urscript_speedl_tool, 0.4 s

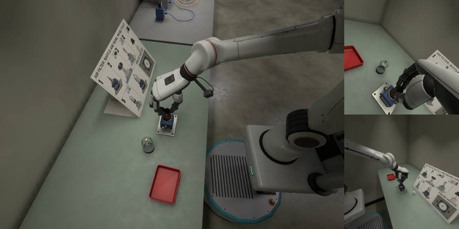R -13 589 389, 1 100 1, -99 1 -14, 19, tips 22 47 176, 33 86 178, 9 87 178, -14 61 79, -31 59 73. Base. Camera 722, 1 85 53, 100 -1 0

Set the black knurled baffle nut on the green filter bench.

speedl(in_tool([0.000, 0.002, -0.003, 0.00, 0.00, -1.22]), a=5)
rq_move(248)
set_thumb([0.000, 0.000, 0.000])
set_index([0.000, 0.000, 0.000])
set_middle([0.000, 0.000, 0.000])
set_ring([0.000, 0.000, 0.000])
set_little([0.000, 0.000, 0.000])
set_base([0.000, 0.000, 0.000])
